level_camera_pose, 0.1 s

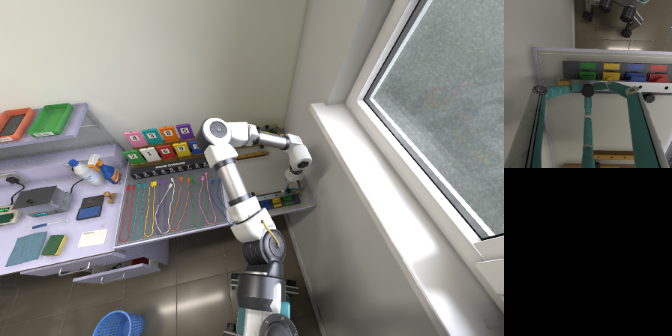R 195 910 463, 0 100 0, -96 0 28, 22, tips 0 -17 199, 15 8 199, -15 9 199. Base. Head -84 56. Camera 997, 0 83 55, 100 0 0
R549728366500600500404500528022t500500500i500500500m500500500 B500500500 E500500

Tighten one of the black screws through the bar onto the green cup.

R549728365500600500404500527007t500508498i490494496m510493496
